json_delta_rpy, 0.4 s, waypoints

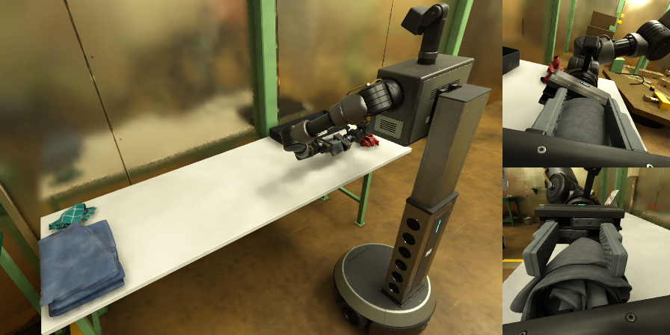R 474 23 108, 4 100 -5, 97 -3 24, 4. L 464 -9 145, -3 -100 -6, -100 3 1, 49. Base. Camera -567 1183 964, 72 -43 -54, -55 -83 -7

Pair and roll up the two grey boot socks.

{"right": {"position": {"x": 0.0, "y": -0.1, "z": 0.0}, "rotation": {"roll": 0.0, "pitch": 0.1, "yaw": 0.0}, "grip": 0.00}, "left": {"position": {"x": 5.1, "y": 0.1, "z": -4.0}, "rotation": {"roll": 1.4, "pitch": -0.1, "yaw": 0.0}, "grip": 0.61}, "base": {"forward": -0.2, "left": 0.0, "turn_left": 0.0}}
